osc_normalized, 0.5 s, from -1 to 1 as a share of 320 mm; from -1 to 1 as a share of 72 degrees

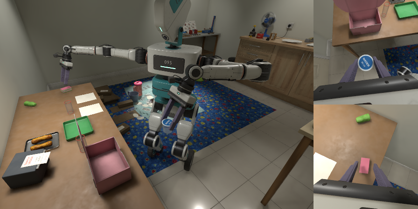R 281 -839 83, 36 -12 -93, -31 -95 0, 60. L 508 144 152, 38 -27 -88, -57 -82 0, 57. Base. Camera 1061 342 622, -77 -35 -53, -42 91 1

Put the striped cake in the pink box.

[0.013, 0.005, -0.163, 0.000, 0.000, 0.007, 0.16, 0.000, 0.000, 0.000, 0.000, 0.000, 0.000, 0.14, 0.000, 0.000, 0.000]
